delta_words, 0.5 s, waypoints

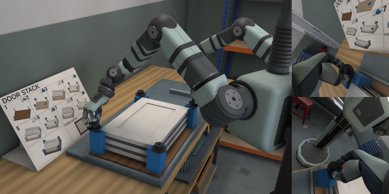R 241 546 1214, 0 100 1, 19 2 -98, 25, tips 12 21 104, 20 57 105, 5 59 105, -8 36 47. L -182 549 988, 0 100 0, 75 0 66, 25, tips 13 -20 104, 20 -57 105, 5 -58 105, -9 -36 47. Base. Camera 716, 1 41 91, 100 -3 0

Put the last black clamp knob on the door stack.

R left 1 down 3 away 1 tipaway 0 close 15t502516496i499492498m500493498r500500500 L right 0 close 15t500488497i499505499m500506498r500500500 B500500500
